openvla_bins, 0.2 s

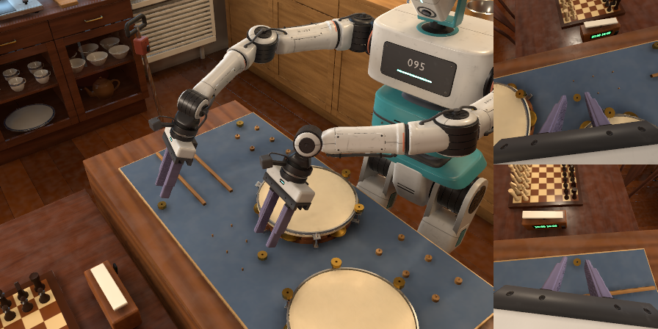R -227 62 1327, -36 82 44, -37 -56 74, 44. L 46 169 1170, -35 85 39, -50 -52 69, 44. Base. Camera 953, -5 -78 -62

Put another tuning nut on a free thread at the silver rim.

120 140 142 129 126 127 87 122 143 136 129 131 128 88 128 128 128
